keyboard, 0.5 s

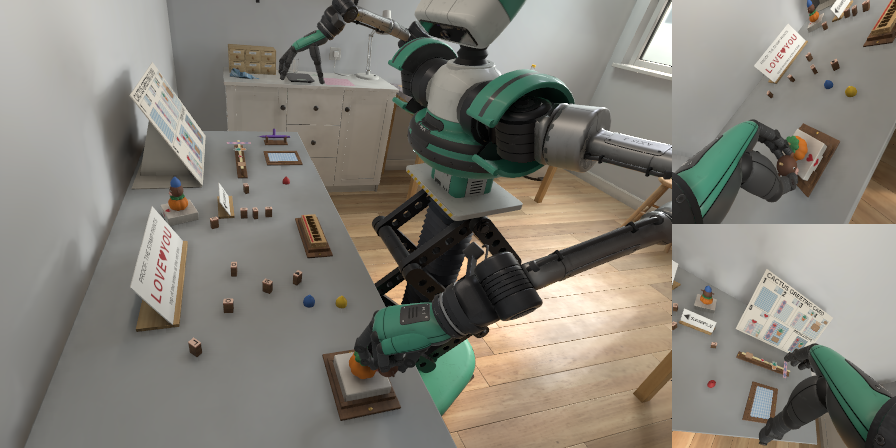R -76 245 1181, -1 100 0, -100 -1 -1, 96, tips 15 -12 123, 21 106 124, 4 106 125, -13 107 122, -28 104 102. L 128 469 364, -2 100 -1, 98 1 -20, 25, tips 16 -25 124, 24 -64 126, 6 -66 125, -10 -43 56, -22 -42 51. Base. Camera 550, 6 54 84, 99 -10 0

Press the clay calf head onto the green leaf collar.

L> r5 x15
